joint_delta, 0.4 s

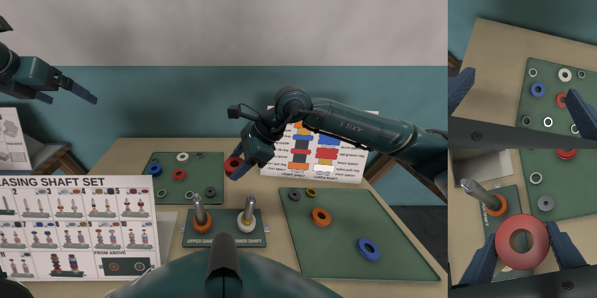R joints 81 39 -73 116 -84 74 -16, 394 -28 1052, 0 49 -87, 100 1 0, 57. L joints 128 78 -104 105 -93 77 28, 502 409 1197, 61 0 -79, 0 -100 0, 110. Torso joints 426. Base. Head 0 41. Camera 114 0 1362, 75 0 -66, 0 -100 0

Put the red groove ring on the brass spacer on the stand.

R449628560617594479391488 L500499500500500500500500 B500500500
